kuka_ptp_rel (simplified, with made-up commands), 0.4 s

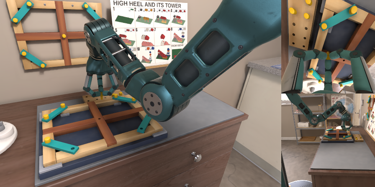R joints 5 28 95 -20 -87 -154, 568 -77 90, 1 0 -100, -81 58 -1, 9, tips 0 -13 135, 11 6 136, -12 7 136. Torso joints 738. Base. Camera 102 296 386, 55 -71 -44, -78 -62 3

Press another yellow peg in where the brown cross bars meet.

PTP_REL {A1 -7.14, A2 -7.58, A3 11.06, A4 -3.67, A5 -5.31, A6 3.67}
GRIP(6.6)
